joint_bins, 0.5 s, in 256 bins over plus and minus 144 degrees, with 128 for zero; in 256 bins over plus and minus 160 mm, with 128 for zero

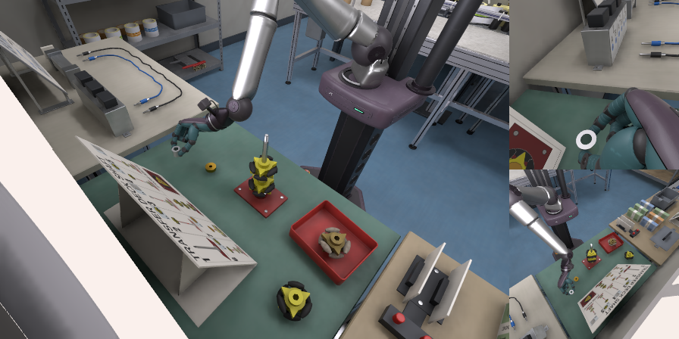R joints 38 61 33 100 41 -48 13, 662 -184 85, 70 11 -70, 15 -99 0, 10, tips 15 28 124, 15 63 125, 7 44 67, -10 41 58, -21 40 53. Torso joints 696. Camera 852 410 655, -44 -51 -74, -79 61 4

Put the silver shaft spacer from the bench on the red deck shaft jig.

129 114 133 143 132 127 130 0 128 128 128 128 128 128 128 129 127 127 129 128 128 128 127 128
